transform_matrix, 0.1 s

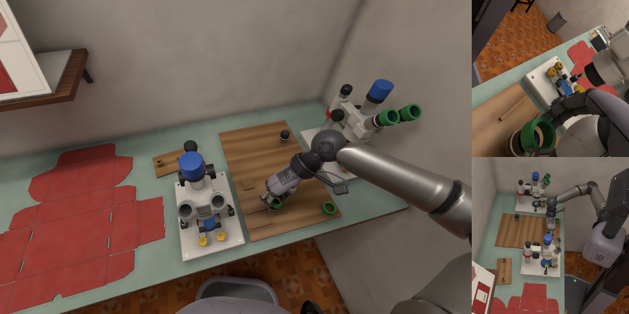R 357 -87 87, 0 0 -100, -41 91 0, 30, tips 13 17 104, 20 60 105, 5 59 105, -9 36 47. Base. Camera 124 4 591, 59 5 -81, 8 -100 0
matrix: -0.911 -0.413 0.001 0.357 -0.413 0.911 -0.001 -0.087 -0.001 -0.001 -1.000 0.087; gripper: 0.030; thumb: 0.013 0.017 0.104; index: 0.020 0.060 0.105; middle: 0.005 0.059 0.105; ring: -0.009 0.036 0.047
base: 0.000 0.000 0.000

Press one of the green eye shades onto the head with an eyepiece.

matrix: -0.911 -0.413 0.001 0.358 -0.413 0.911 -0.001 -0.082 -0.001 -0.001 -1.000 0.085; gripper: 0.014; thumb: 0.017 0.056 0.087; index: 0.018 0.038 0.098; middle: 0.004 0.040 0.097; ring: -0.009 0.035 0.048
